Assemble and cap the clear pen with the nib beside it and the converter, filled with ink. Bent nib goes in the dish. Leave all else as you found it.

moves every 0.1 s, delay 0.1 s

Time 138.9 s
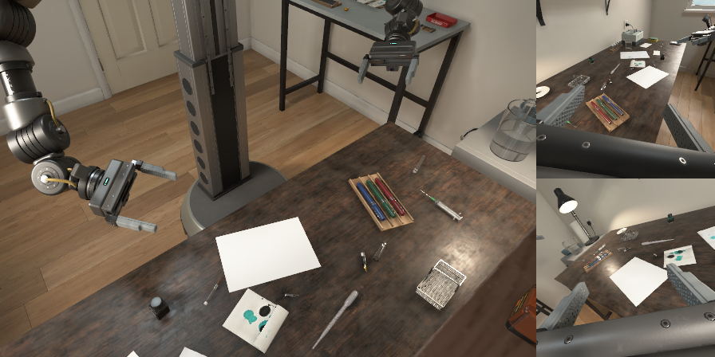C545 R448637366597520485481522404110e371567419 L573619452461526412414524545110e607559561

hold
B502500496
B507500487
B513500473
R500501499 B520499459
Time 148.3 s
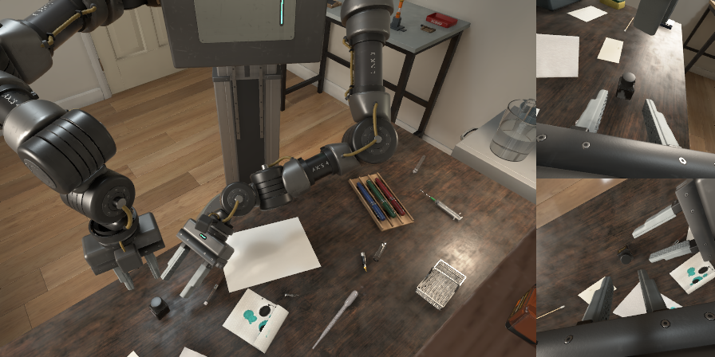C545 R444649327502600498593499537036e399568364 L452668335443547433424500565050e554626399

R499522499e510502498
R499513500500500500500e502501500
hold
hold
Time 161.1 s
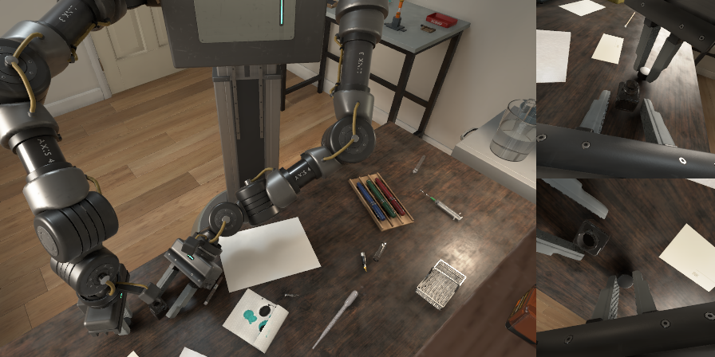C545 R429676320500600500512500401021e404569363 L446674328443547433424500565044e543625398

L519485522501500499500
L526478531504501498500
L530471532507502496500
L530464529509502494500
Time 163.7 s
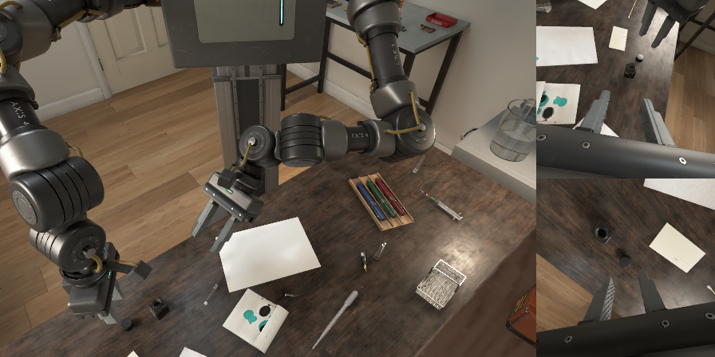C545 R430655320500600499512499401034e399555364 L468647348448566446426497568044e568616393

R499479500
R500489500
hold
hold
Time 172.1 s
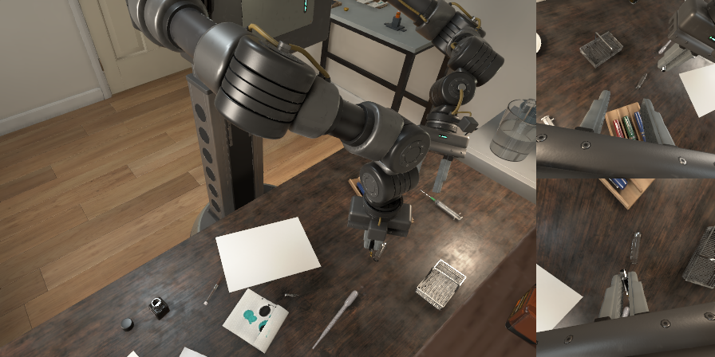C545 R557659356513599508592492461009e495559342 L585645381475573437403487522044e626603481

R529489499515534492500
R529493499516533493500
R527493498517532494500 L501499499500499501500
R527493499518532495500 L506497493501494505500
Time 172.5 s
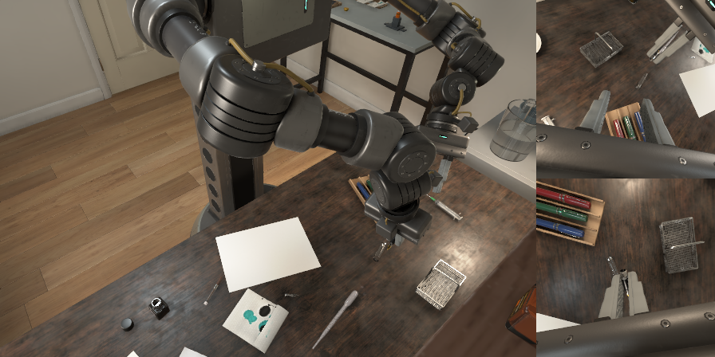C545 R568655356529594519563497422009e491566340 L585645381475573437403487522044e626603481

R528493499520531496500 L512495486501487510480
R529494499521530497500 L517493480501480517500
R529494499523529497500 L519493477502474522500
R530493499524529498500 L519493476502472525500
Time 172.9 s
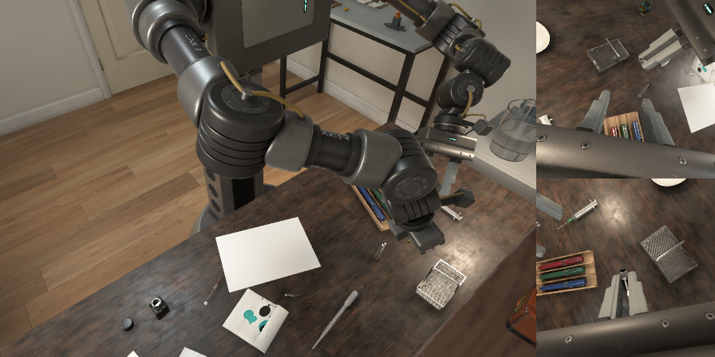C545 R580652355544585529524520405009e490575340 L590643375476570433405469502030e624605479

R531492499524527499500 L517496475502473525500
R531492499523524500500 L510504474501475524500
R530493499522521500500 L503512474501478522500
R526494499518516500500 L497516478500486514500
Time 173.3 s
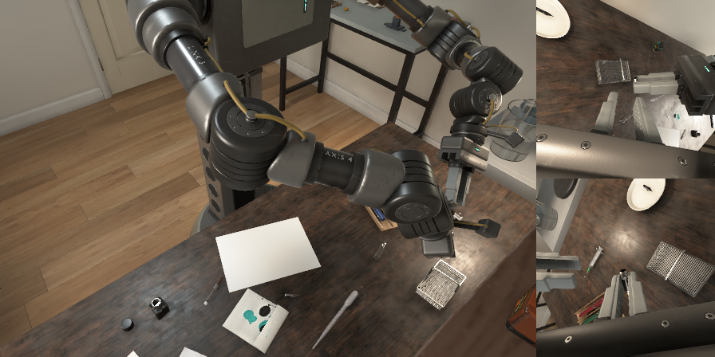C545 R592649354557573537491551414009e494582344 L595643365479565427427440468024e619610475

R520494500513511500500 L496514482500493506500
R511496500506506500500 L497508490
hold
hold
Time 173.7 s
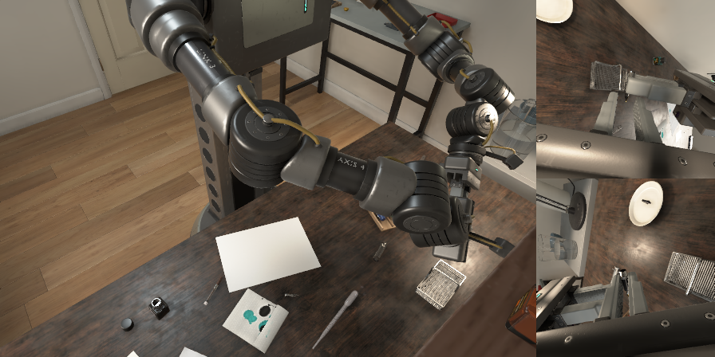C545 R599647354563567540479563425009e498584347 L594648359480563425436434461024e616612472

R500500500500500500500 L500500501
hold
hold
L499502497
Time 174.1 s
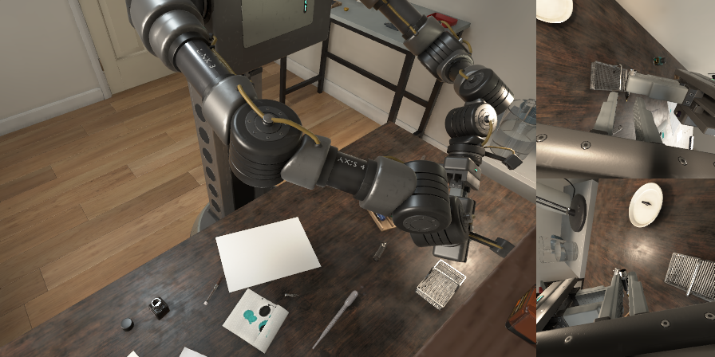C545 R599648354563567540479563425009e498584347 L594648359480563425436434461024e616612472

L498504495
L497505494
L498504495500501500500
L499503497
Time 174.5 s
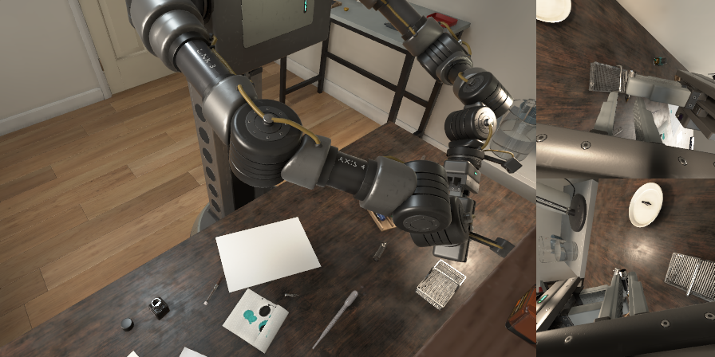C545 R599648354563567540479563425009e498584347 L594649357480563425436434462024e615613470

L500501498
hold
L499500500
L500500500500500500476
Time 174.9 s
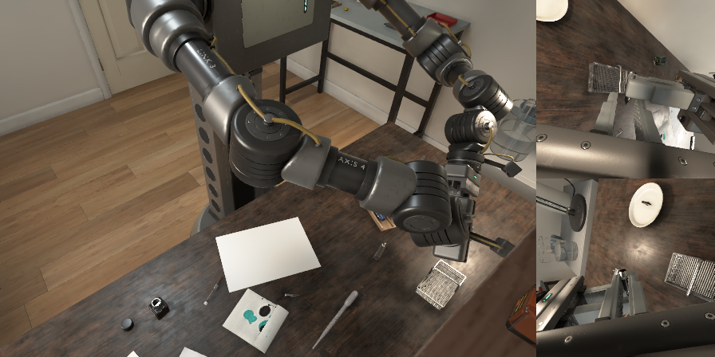C545 R599647354563567540479563425009e498584347 L593650356479563425435434462024e614613469

hold
hold
hold
hold
hold
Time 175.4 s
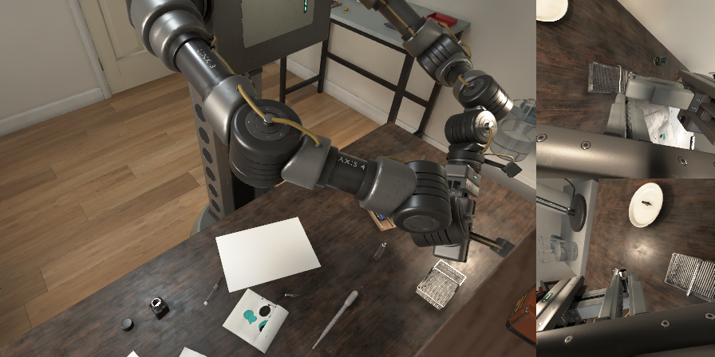C545 R599647354563567539479563425009e498584347 L594650356479563425435434462004e614613469

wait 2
L497501502
L495502504
L493503505
R501499499 L492504505
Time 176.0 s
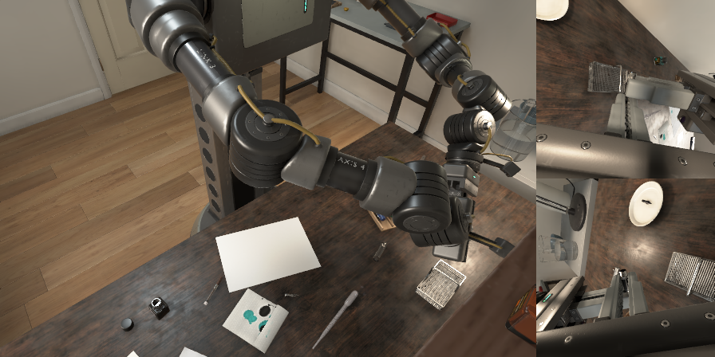C545 R599648354562567540479563425009e498584347 L593650357480563425436434462004e614614470

L491505505
L495503504
L495502504
L495502504
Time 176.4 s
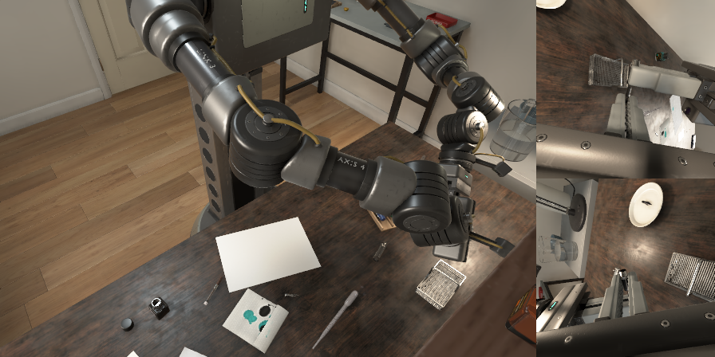C545 R599648354563567540479563425009e498584347 L590652359479563425435434462004e614615472

hold
L498501501
hold
hold
hold
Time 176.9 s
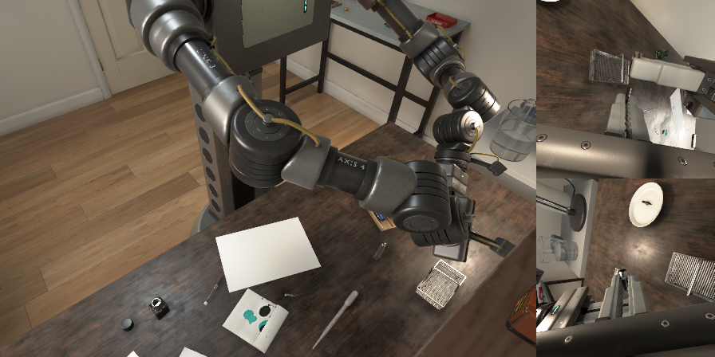C545 R599648354563567540479563425009e498584347 L589652359479563425435434462004e614616472

B500500496
B500500483
L500500500 B500500465
R498500498 L498500499 B500500448
R497500497 L497500498 B500500437
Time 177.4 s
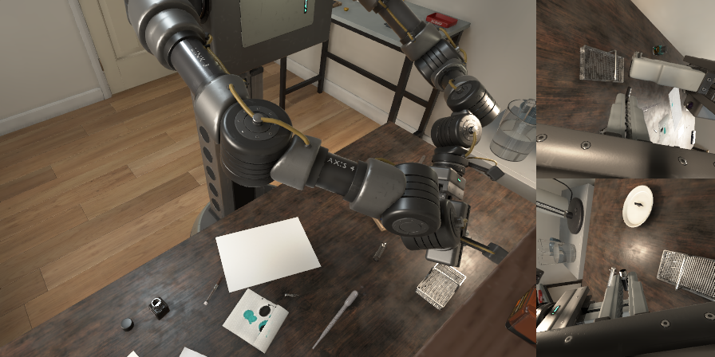C545 R591648347565568535474563427009e486584347 L581652353474563427433434467004e612616461

B500500433
R499499500 B500500436
B500500445
B500500460
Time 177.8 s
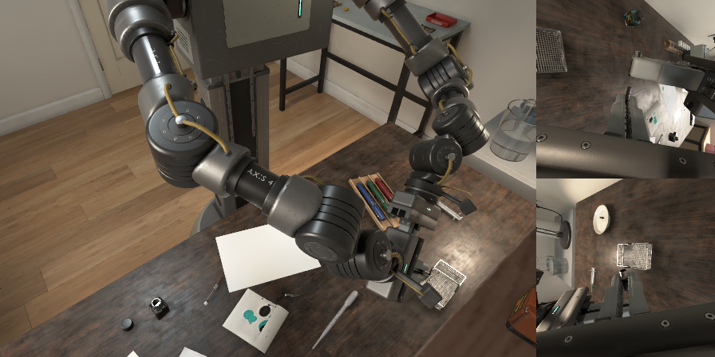C545 R563648329571567523461563433009e461584349 L555652337461563433428434479004e607616438

R501500501 B500500478
R502500501 L502500501
R503500502 L503500501
hold
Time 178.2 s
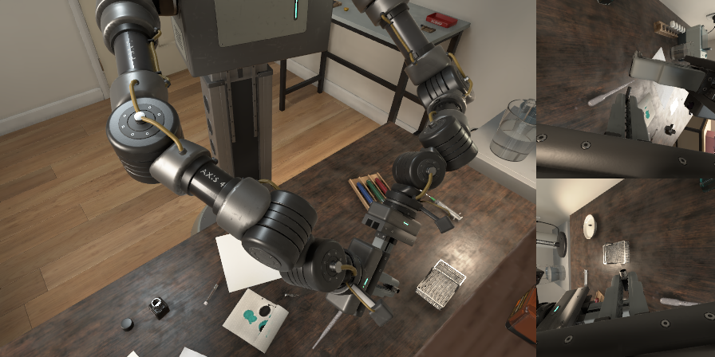C545 R555648325572567518457563435009e456584350 L547653333457563436427434484004e605616433

hold
hold
R491498490499501501500 L508501499504494503500
R482497479497502502500 L518501498507486507500
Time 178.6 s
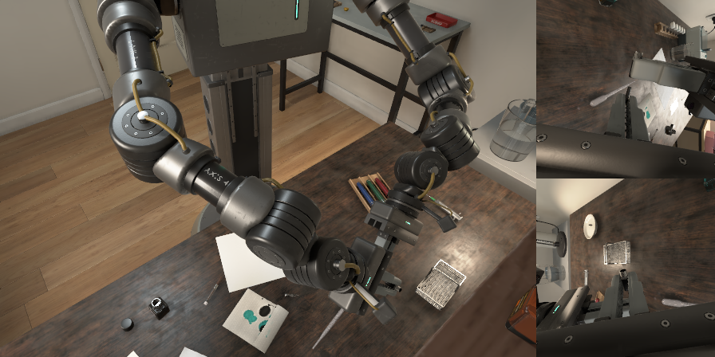C545 R555647325572567518457563435009e456584349 L547653333457563435427434483004e605616433

R474495469495504504500 L526502497511478511500
R470495466494505505500 L529503496513473514500
R474495471495504504500 L530502496514471515500
R481497479497503503500 L529502496513470516500
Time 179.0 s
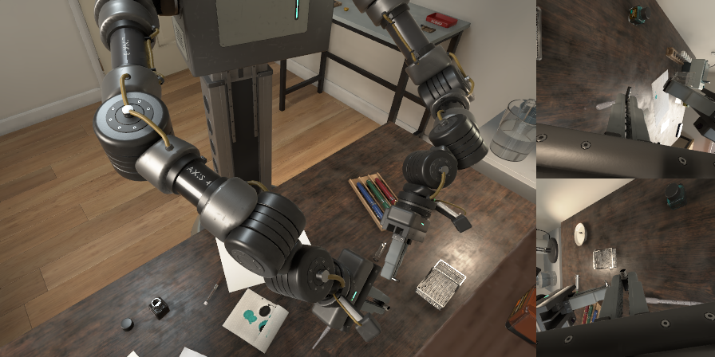C545 R544646313569572510450556434009e451579347 L558654332468568434449429452004e605617434

R491499489 L527502497512469516500
L527502498511468516500
L525502498510468516500
L524502498509468517500
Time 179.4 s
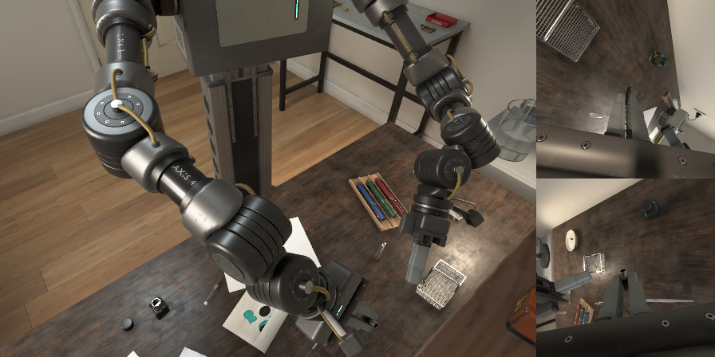C545 R541645309567573507448554434009e450578347 L570654330481573435493433427004e603618433

L523501498508468517500
L524501499507467517500
L523501499506467517500
L523501500505467517500
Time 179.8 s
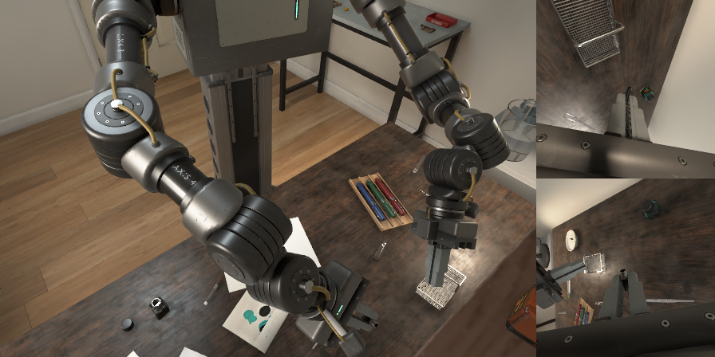C545 R541645309567573507448554434009e450578347 L579655329492577437542445428004e600620432

L522500500505467517500
L521500500504467517500
L521500500503467517500
L521501501502467517500
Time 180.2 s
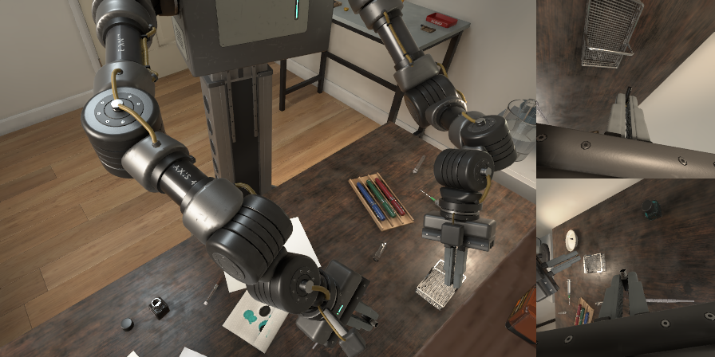C545 R541645309567573507448554434009e450578347 L588655329501580441581465454004e596621431

L522500501502467516500
L522500502501467516500
L522499502500466516500
L521500503500466516500
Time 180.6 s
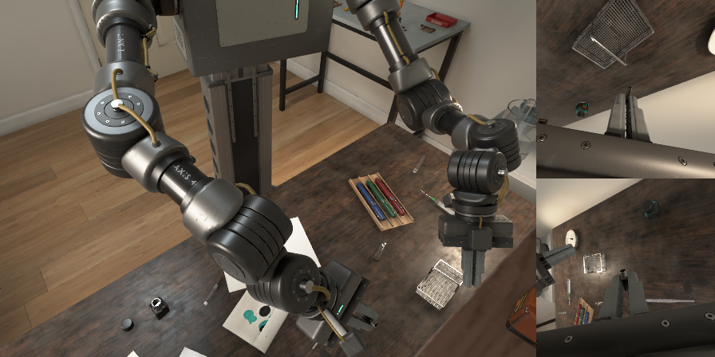C545 R541645309567573507448554434009e450578347 L597655330509583445599488497004e591623429

L521498503500467515500
L521498504499467515500
L522498505499466515500
L522498506498466515500
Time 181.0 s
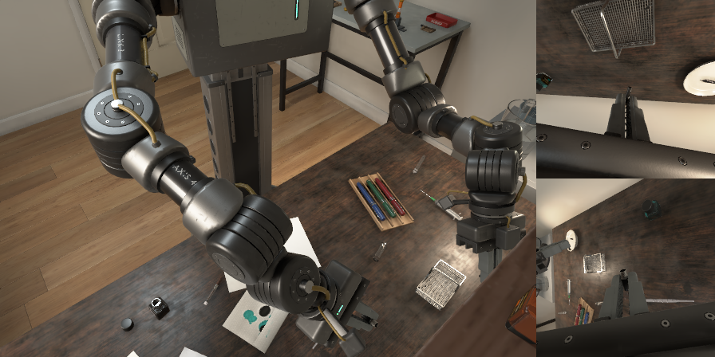C545 R541645309567573507448554434009e450578347 L606655331515586450590509543004e587624428

L521497507498466515500
L521496509498466514500
L520495511498466514500
L521494513497466513500
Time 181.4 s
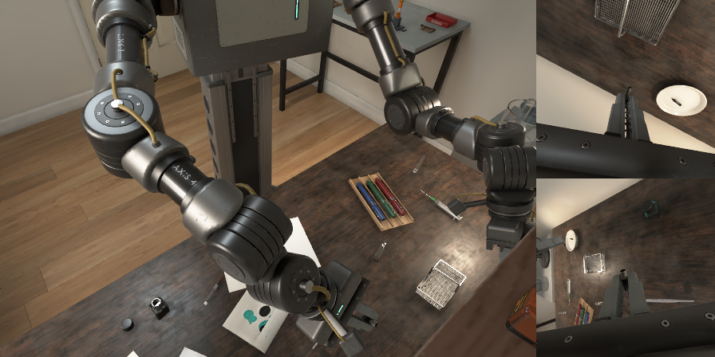C545 R541645309567573507448554434009e450578347 L615654334518588457556527579004e585625427

L520494514497466513500
L521494515497465513500
L522495516497465513500
L523496517497465512500
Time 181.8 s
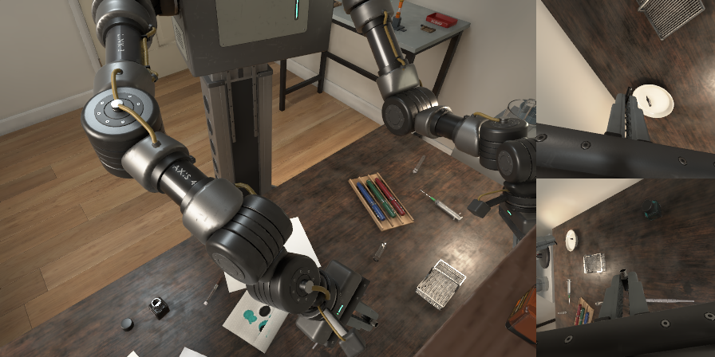C545 R541645309567573507448554434009e450578347 L623652340521591463506536593004e585625428

L525499519498465512500
L524504518498466511500
L517516513498468510500
L508526506498474508500
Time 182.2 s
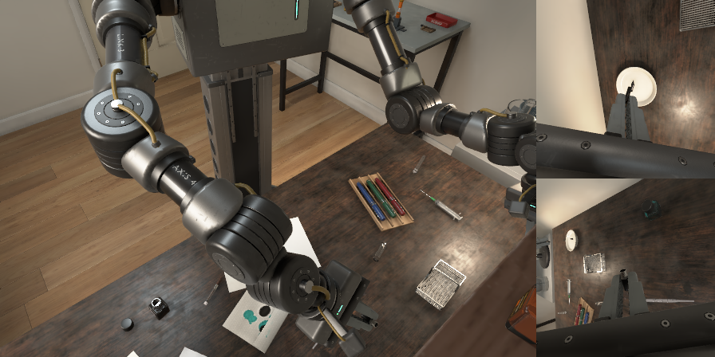C545 R541645309567573507448554434009e450578347 L633652347521593470456536582004e588625429

L502528502499484505500
L500522501
L499513500
L500505500
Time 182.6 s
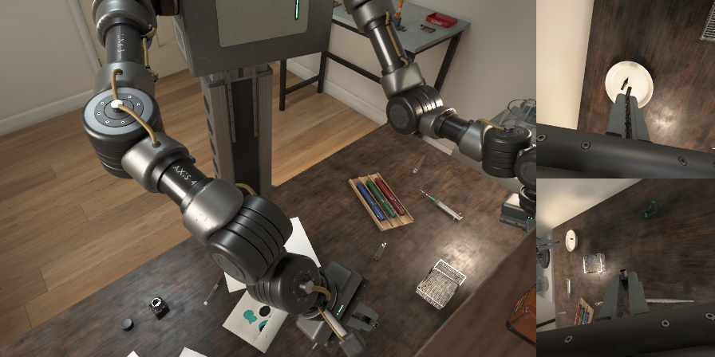C545 R541645309567573507448554434009e450578347 L634662348521594474438534571004e588626430

hold
hold
L499508500501506498500
L499516501502512496500
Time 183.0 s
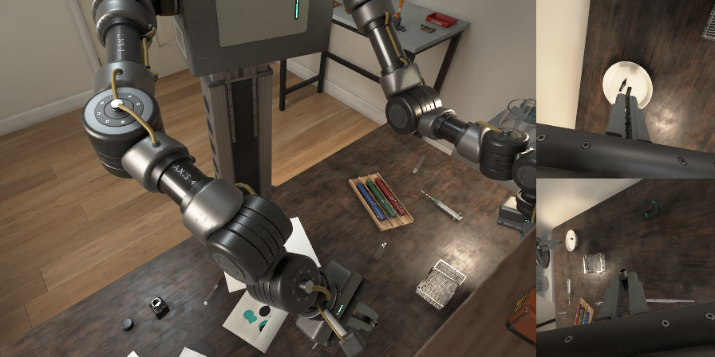C545 R541645309567573507448554434009e450578347 L634663347521594473439534572004e588626430

L499521501503513496500
L500519501502509498500
L499516500501505499500
L500512500
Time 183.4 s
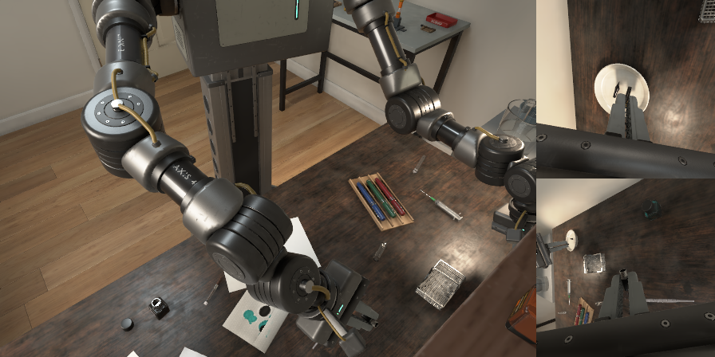C545 R541645309567573507448554434009e450578347 L634671348521594473452534581004e588627432

hold
L500501500
hold
hold
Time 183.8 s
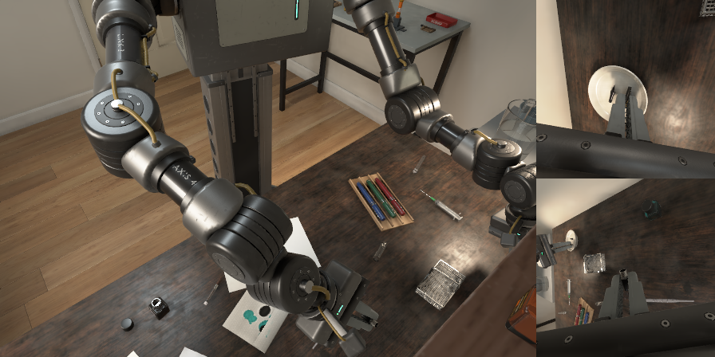C545 R541645309567573507448554434009e450578347 L634673348521594473453534582004e588627432

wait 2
L500501500
hold
L500501500
L500501500
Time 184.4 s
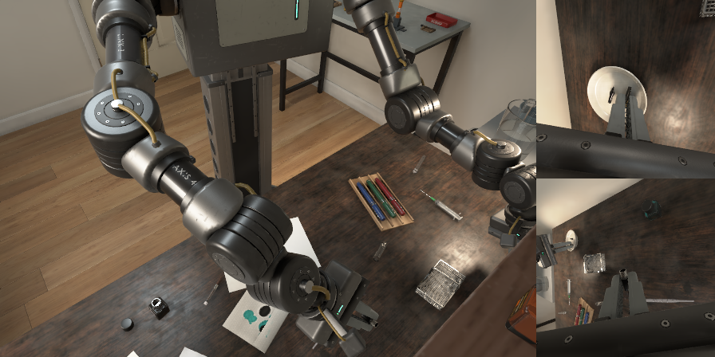C545 R541645309567573507448554434009e450578347 L634674348521594473453534582004e588627432

hold
L500501501
L500501501
L500501500
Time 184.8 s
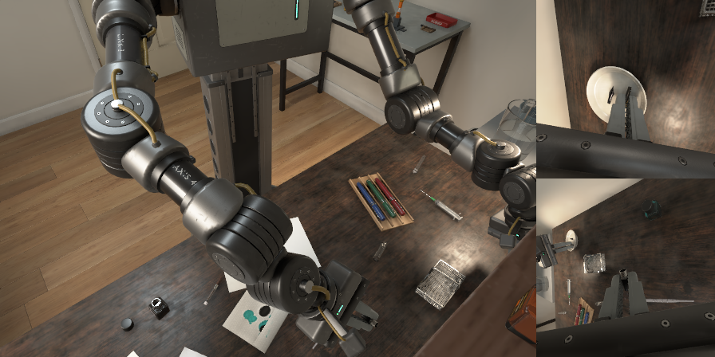C545 R541645309567573507448554434009e450578347 L634674348521594473453534581004e588628432

L500501500
L500502500
hold
L500500500
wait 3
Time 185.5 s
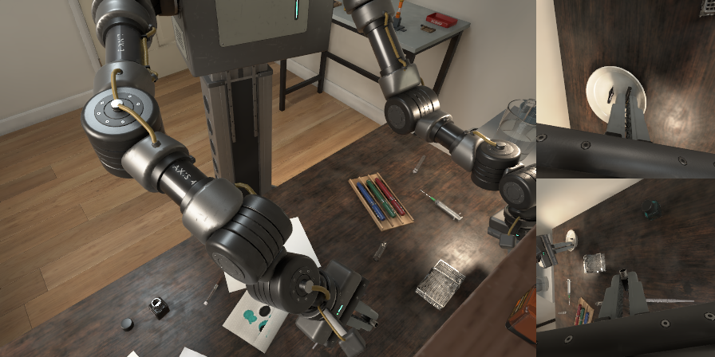C545 R541645309567573507448554434009e450578347 L634674348521594473453534582004e588628432

hold
hold
L500499500
L500498500500500500510
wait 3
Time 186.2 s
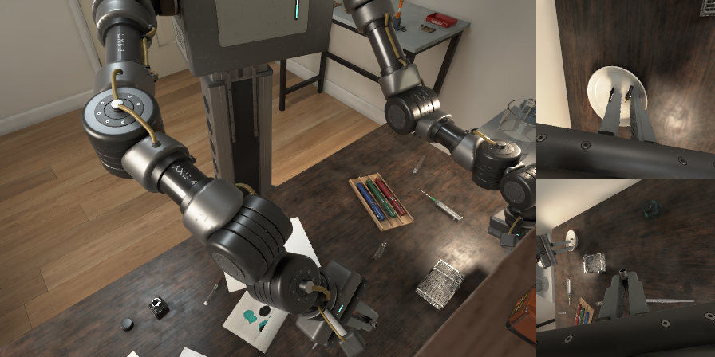C545 R541645309567573507448554434009e450578347 L634674348521594473453534582014e588627432

hold
hold
hold
hold
